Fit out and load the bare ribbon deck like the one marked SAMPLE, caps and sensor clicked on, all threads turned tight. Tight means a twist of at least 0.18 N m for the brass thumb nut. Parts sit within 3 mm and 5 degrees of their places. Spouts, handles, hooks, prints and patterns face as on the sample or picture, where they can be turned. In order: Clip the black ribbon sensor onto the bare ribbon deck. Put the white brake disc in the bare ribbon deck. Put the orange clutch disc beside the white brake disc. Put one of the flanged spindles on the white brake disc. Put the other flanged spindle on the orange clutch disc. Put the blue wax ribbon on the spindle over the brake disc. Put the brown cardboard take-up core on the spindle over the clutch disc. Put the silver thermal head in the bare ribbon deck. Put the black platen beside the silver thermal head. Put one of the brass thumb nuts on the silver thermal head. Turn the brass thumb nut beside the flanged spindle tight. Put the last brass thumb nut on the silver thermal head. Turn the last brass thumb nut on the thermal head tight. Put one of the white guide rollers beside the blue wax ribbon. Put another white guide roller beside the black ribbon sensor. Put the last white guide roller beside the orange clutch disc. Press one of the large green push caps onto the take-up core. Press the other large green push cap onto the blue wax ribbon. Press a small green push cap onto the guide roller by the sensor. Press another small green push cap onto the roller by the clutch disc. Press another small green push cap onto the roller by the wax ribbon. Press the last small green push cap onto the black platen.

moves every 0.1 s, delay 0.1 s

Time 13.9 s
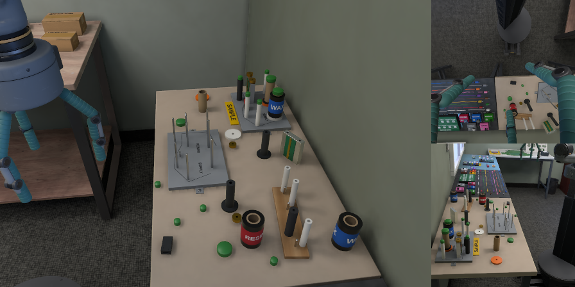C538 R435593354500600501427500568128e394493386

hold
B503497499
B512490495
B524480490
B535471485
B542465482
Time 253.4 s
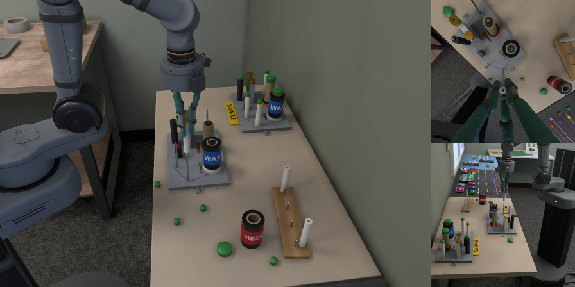C538 R480630431499600500599501512014e427535420

hold
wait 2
R500502500
R499504499
R499505499
R500505500501500499500
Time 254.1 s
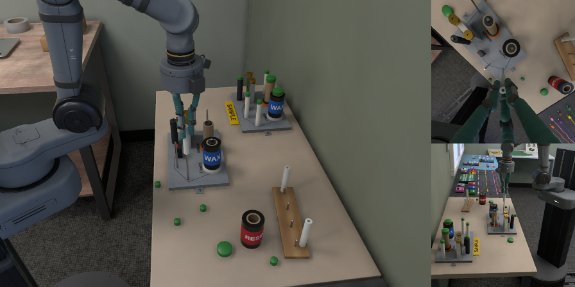C538 R480632430499600500599501512014e427535421

R500505500
R500504499
hold
R500501500
hold
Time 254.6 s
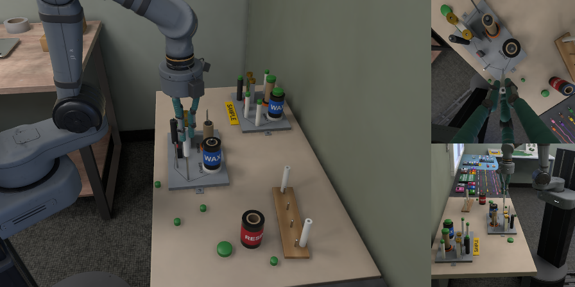C538 R480633430500600501599500512014e428535420

hold
R500508500
R500518500
R500530500
R500538500
R500540500500500500500
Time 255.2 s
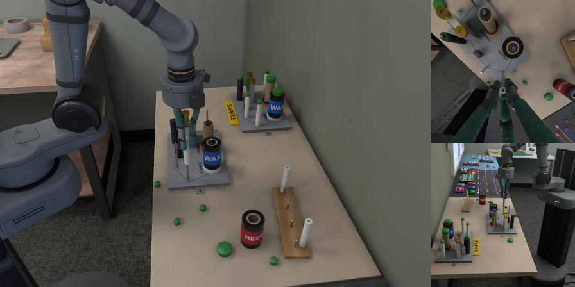C538 R480645430499600501599501512014e434536422

R500536500
R500525500
R499514500500500499510
R499506500
R500502500
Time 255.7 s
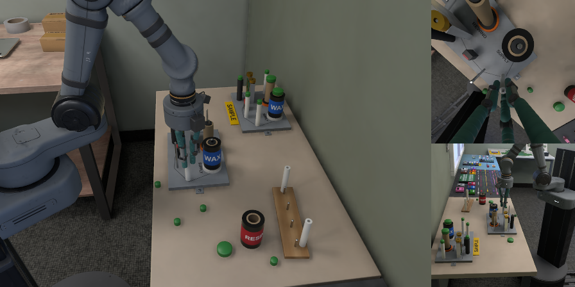C538 R480657430500600501599500512021e442539424

hold
hold
hold
R500492500
R500482500
R501469500
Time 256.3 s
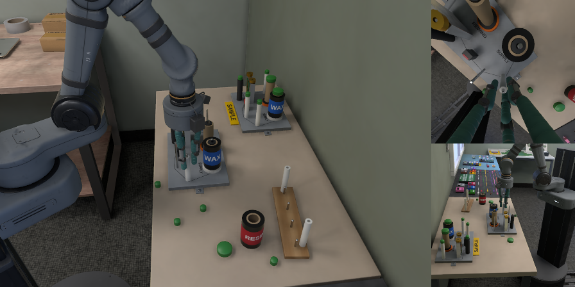C538 R480655430500600501599500512024e440538423

R504462499499499501500
R517468498499498501500
R530480496500497501505
R543492494500497501500
R550498492500497500500
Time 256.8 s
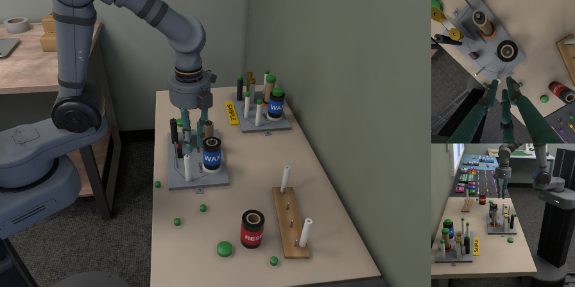C538 R489640429499600500599501516028e442538421

R553501492500497500500
R553501492500496500500
R554501492501496499500
R554501492501496499500
R553501492500497499500
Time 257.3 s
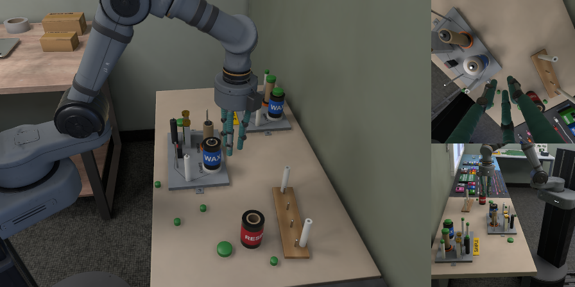C538 R517640425498600500598502522029e466548418

R553501493500497499500
R551501493500497498500
R548501493500496498500
R539506494
R530514496501498499500
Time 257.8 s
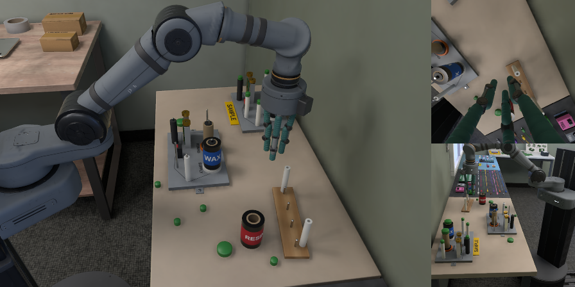C538 R543640421498600500596502528029e487567414

R518518498501498499500
R508518499
R502512500
R501505500
hold
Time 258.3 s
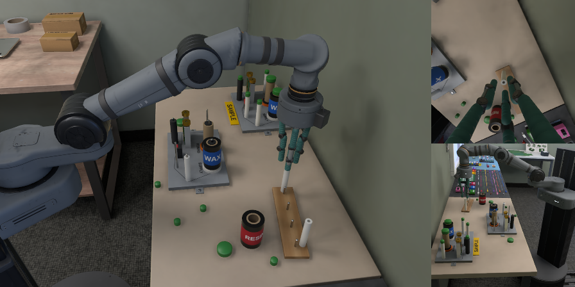C538 R549648420499600500596501530029e492574413

hold
R500500500
hold
hold
R500506500
R500512499
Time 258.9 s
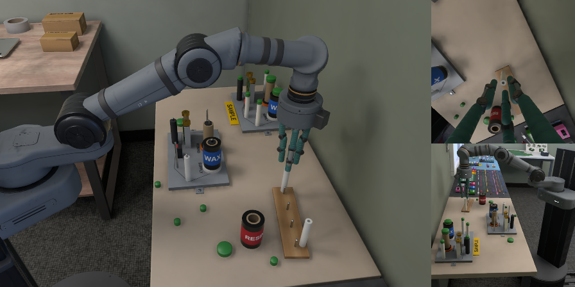C538 R549649420499600501595501530029e491574413

R500516499
R500516499500500500492
R500515500
R500513501
R500507500
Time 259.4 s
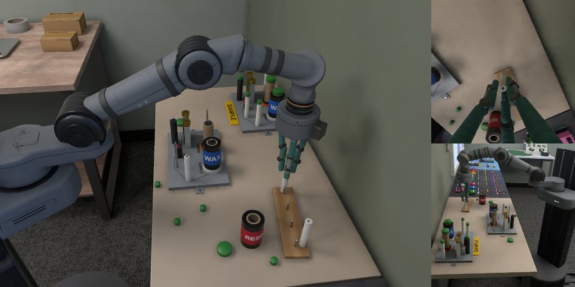C538 R549657420499600500595501530021e492576413

hold
hold
R500500500500500499488
hold
hold
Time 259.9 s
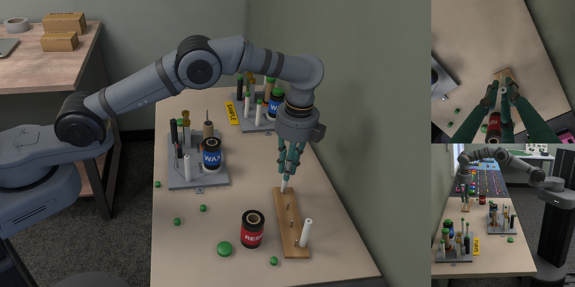C538 R549658420500600500595500530016e491575414

R500501500
hold
hold
R500500500500500501492
hold
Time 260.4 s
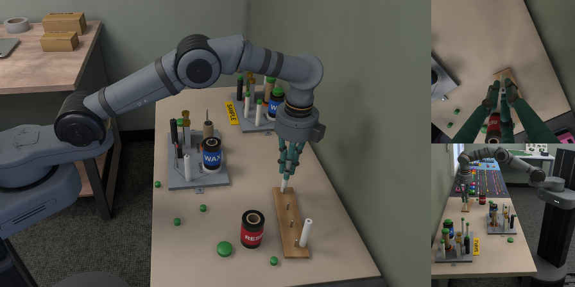C538 R549658420500600500595500530014e492575414

hold
hold
hold
hold
R500493500
R499484500
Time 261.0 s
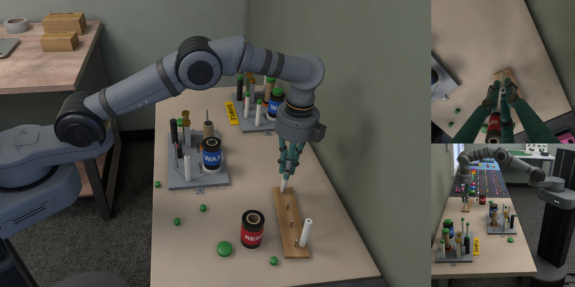C538 R549657420499600500595501530014e492575413

R496470502
R490460503
R479458507
R467465510
R458475513e462457506
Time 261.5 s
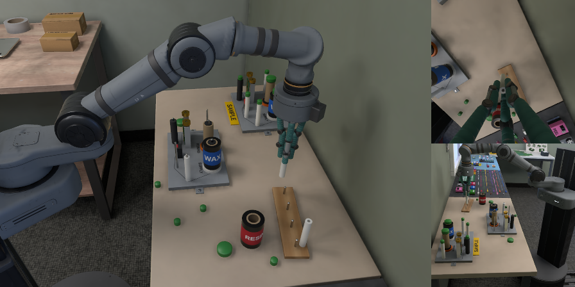C538 R543640422500600501595500530014e483562415

R453484514e458460506
R450490514e457466507
R450491515e457473508
R450491515499501501500e458477507
R450491515e458480506
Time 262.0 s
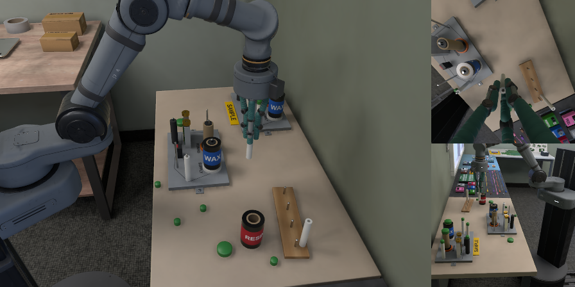C538 R518632430500600501596499530014e459544418

R450492515e458483506
R451492515
R451491515
R451491515
R451491515
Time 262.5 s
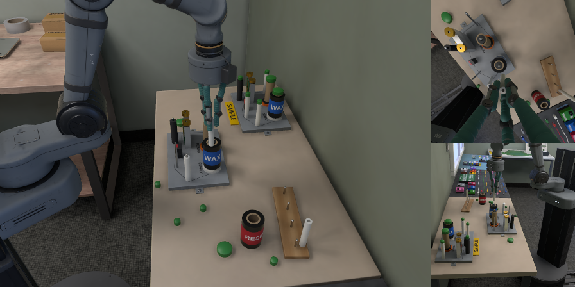C538 R489627438501600500596499529014e435536420

R452492514
R460498512
R471505509
R485512505
R495515502
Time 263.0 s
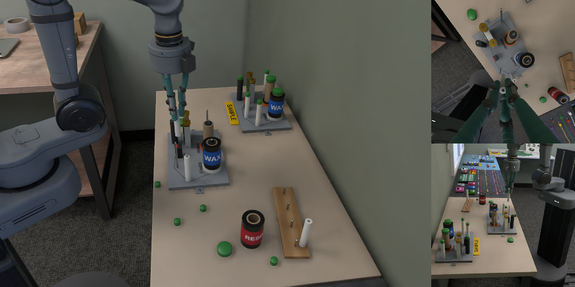C538 R471627444500600500596500529014e421535421

R499512500
R500506500
hold
hold
R501500500
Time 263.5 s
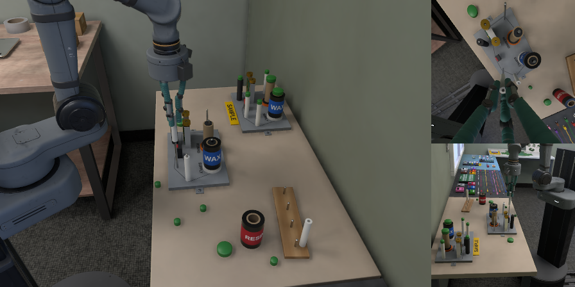C538 R471631444499600500596501529014e422535421

hold
hold
hold
R500501500
R500502498
R500504498
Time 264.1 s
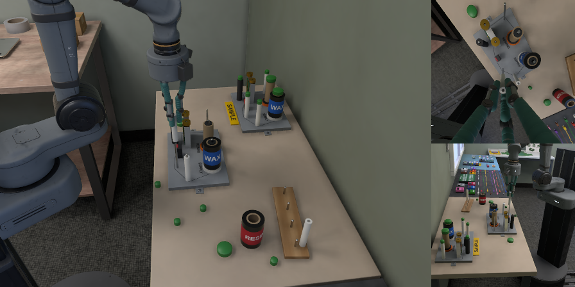C538 R471631444499600500596501529014e422535421

R500505498
R500505499
R500504500
R500503500
hold
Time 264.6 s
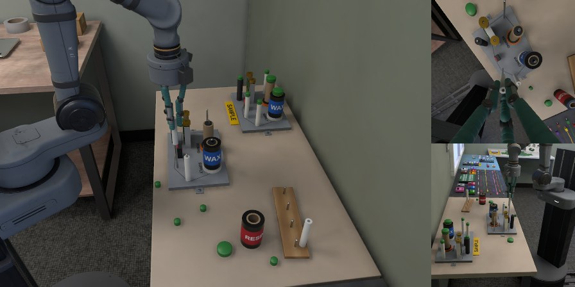C538 R471634443499600500596501529014e423535422

hold
hold
R500508500
R500518500
R500530500
R500538500
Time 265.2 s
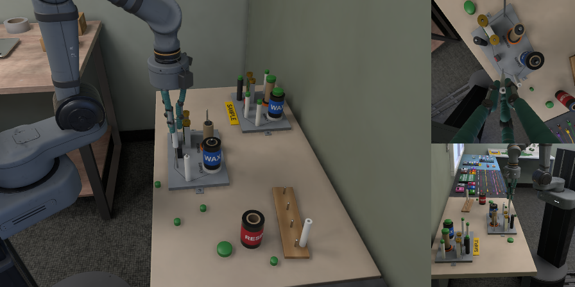C538 R471639443499600499596501529014e427535424

R500540500
R500536500
R500525500500500499500
R500514500500500499510
R500506500
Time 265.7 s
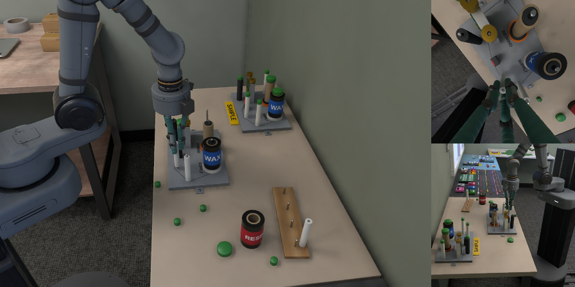C538 R471657443500600499596501529014e437538429

hold
hold
hold
hold
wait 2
R500491500
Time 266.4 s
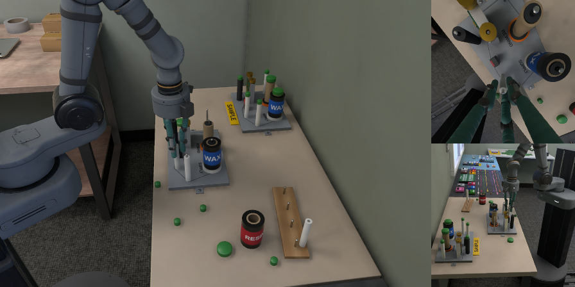C538 R471658443500600499596500529024e437538429

R500481500500499500500
R502468499500497500500
R505460496500494500500
R515466487500490500500
R526480478499486500510
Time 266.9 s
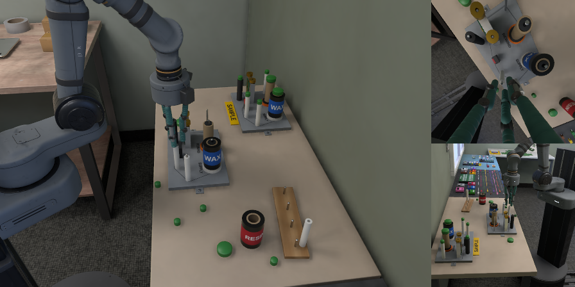C538 R472643442501600499594499535024e428536423

R537492471499484500500
R542498467499483500500
R543500465499482500500
R542500465499482499500
R542500465499483499500
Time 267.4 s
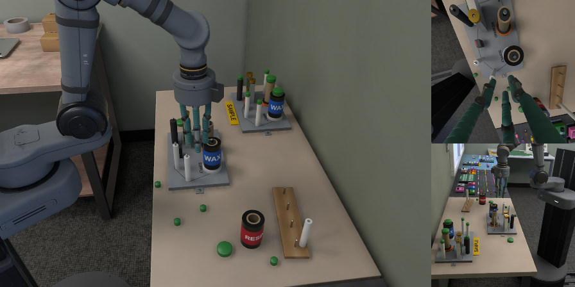C538 R492639426501600498579500562034e443537415

R543500465499483499500
R543500466499482499500
R543500466499482499500
R543500466500483498500
R543500466500483498500
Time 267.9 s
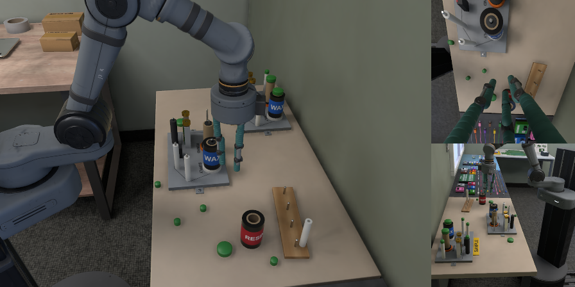C538 R515639407502600498555501584034e462543404

R543500465499482499500
R543500465498482499500
R543501466499482498500
R543500466499483498500
R540500468499484499500
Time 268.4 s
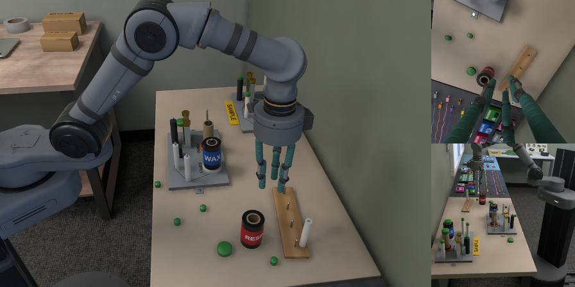C538 R538640389504600498525501597034e480556392

R538500470499485499500
R533504475499486498500
R527511479499487498500
R518516487499490499500
R509518495499495499500
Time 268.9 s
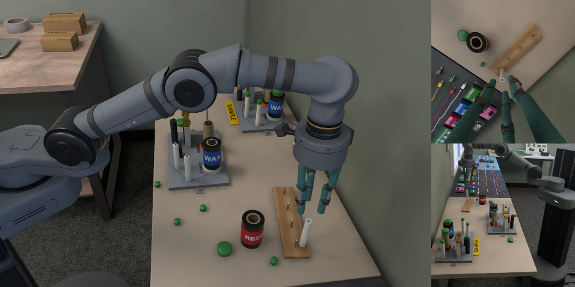C538 R554643375505600497499503600034e493576383

R503514500500498499500
hold
hold
hold
hold
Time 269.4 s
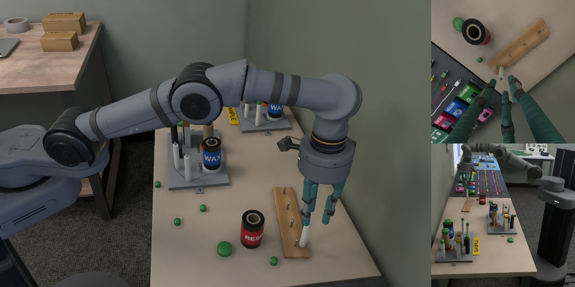C538 R556647374506600497496503600034e493576383

R500501500
R500505499
R500510499
R500513499499500499500
R500515499500500499492
R500513500
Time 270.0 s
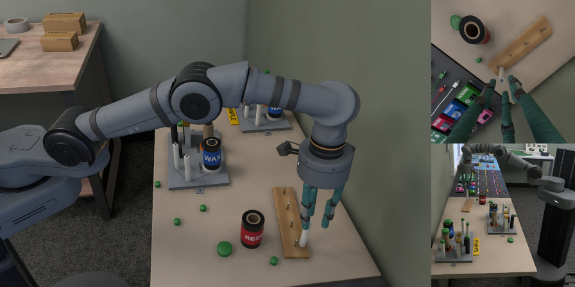C538 R556652374506600497496503600034e493575383

R500511500
R500506500
R500502500
hold
R500500500500500500486
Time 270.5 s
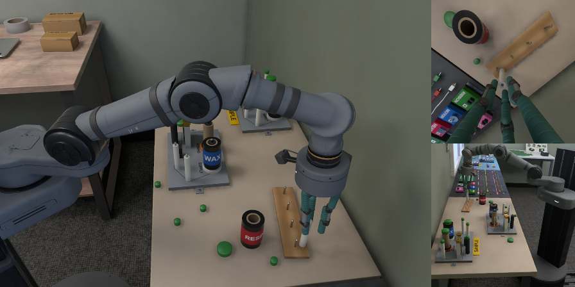C538 R556656374507600497496503600026e493575383

hold
hold
hold
hold
R500500500500500500492
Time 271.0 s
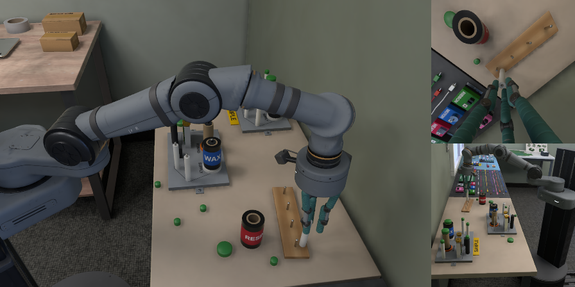C538 R556656374507600497496503600019e493576383

hold
hold
R500492500
R499482502
R496468508
R491460516
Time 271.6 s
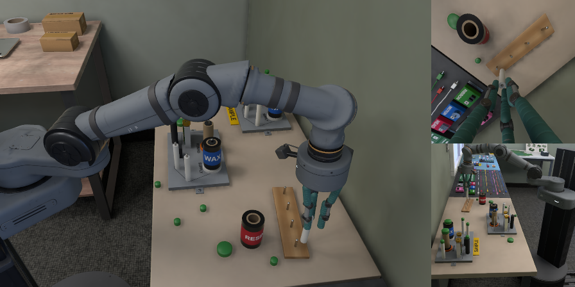C538 R555649375507600498496503600019e492573384

R484465530
R477478541
R474487547
R473490548
R474492548e478479525
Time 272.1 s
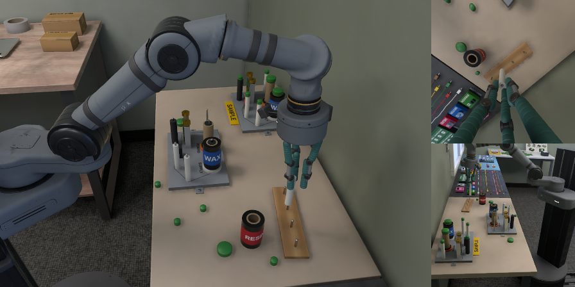C538 R544636396507600497496503600019e480557397

R474492549e480483524
R474492549500500501500e480485524
R473492549
R473492548
R474492548
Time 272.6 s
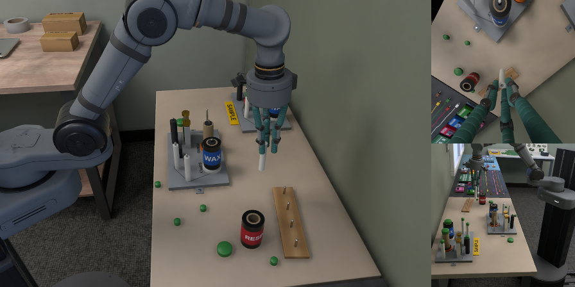C538 R530632422507600497497504600019e469548410

R474492548
R474492548
R474492548
R474492548
R474492547
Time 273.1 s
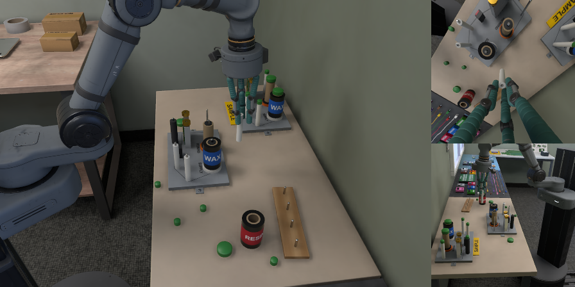C538 R516628447506600497497504600019e460545424

R475492547
R475492548
R474492548500500501500
R474492548
R475493547
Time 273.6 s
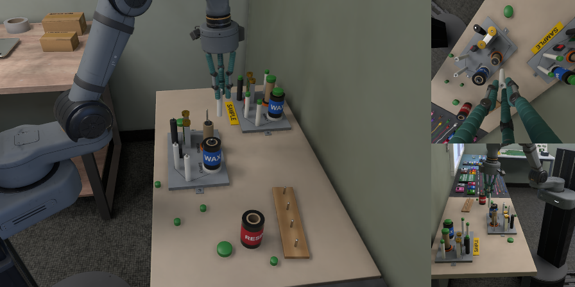C538 R502623473506600496497504600019e454546438

R479498540
R484504530
R491511517
R497515507
R499513501
